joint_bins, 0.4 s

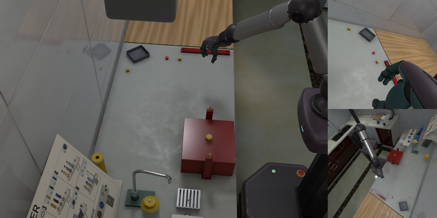R joints 18 34 -17 102 -15 10 34, 522 -306 198, 0 0 -100, 65 -76 1, 39, tips 15 20 124, 24 74 126, 7 74 126, -10 40 66, -21 39 60. Torso joints 745. Base. Camera 595 1008 1363, 7 -64 -76, -99 -10 0

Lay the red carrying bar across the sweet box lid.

148 165 120 77 135 154 154 103 128 128 128 128 128 128 128 128 128 128 128 128 128 128 128 128 128 128 128
